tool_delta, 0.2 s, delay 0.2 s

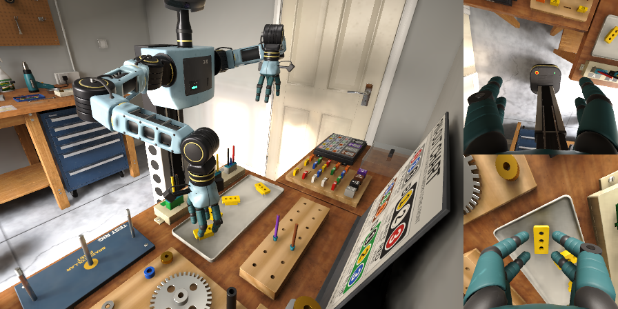R -64 438 463, 0 100 0, -45 0 89, 34, tips 19 -25 131, 19 25 131, -19 25 131, -19 -25 131. L 152 221 964, 0 100 0, -48 0 -88, 112, tips 19 66 131, 19 -66 131, -19 -66 131, -19 66 131. Base. Camera 482, 1 46 89, 100 -2 0

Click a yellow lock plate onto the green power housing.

R499502522500499500499t500500500i500500500m500500500r500500500 L500500500 B500500500
